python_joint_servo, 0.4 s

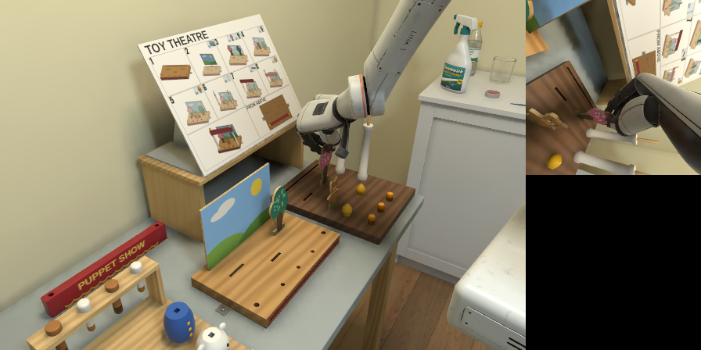R joints 9 32 121 35 -31 -58, 672 -174 116, 18 -59 -79, 97 23 5, 1, tips 21 55 176, 34 76 178, 9 77 177, -14 57 92, -30 56 83. Torso joints 576. Base. Camera 73 630 610, 62 -60 -50, -70 -71 -2
arm.servo_j([0.161, 0.551, 2.105, 0.619, -0.545, -1.005])
arm.gripper.move(0.001)
arm.move_thumb(0.021, 0.055, 0.176)
arm.move_index(0.034, 0.076, 0.178)
arm.move_middle(0.009, 0.077, 0.177)
arm.move_ring(-0.014, 0.057, 0.092)
arm.move_little(-0.030, 0.056, 0.083)
torso.move(0.576)
base.move(0.000, 0.000, 0.000)

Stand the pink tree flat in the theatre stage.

arm.servo_j([0.161, 0.526, 2.110, 0.632, -0.525, -1.031])
arm.gripper.move(0.000)
arm.move_thumb(0.023, 0.074, 0.170)
arm.move_index(0.032, 0.067, 0.175)
arm.move_middle(0.008, 0.069, 0.174)
arm.move_ring(-0.014, 0.057, 0.085)
arm.move_little(-0.029, 0.057, 0.078)
